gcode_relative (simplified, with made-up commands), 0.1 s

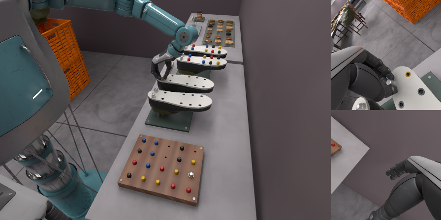R 407 -196 240, 0 0 -100, 100 0 0, 96, tips 15 -12 123, 21 106 124, 4 106 125. L 358 454 122, 0 -1 -100, 99 15 0, 8, tips 16 -33 124, 23 -58 126, 6 -55 125. Base. Camera 627 -218 586, -26 68 -68, 94 34 -1

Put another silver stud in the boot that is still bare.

T2 G91 G1 X-0.3 Y0.0 Z0.9 A0.1 B0.1 C-6.8 S0.0
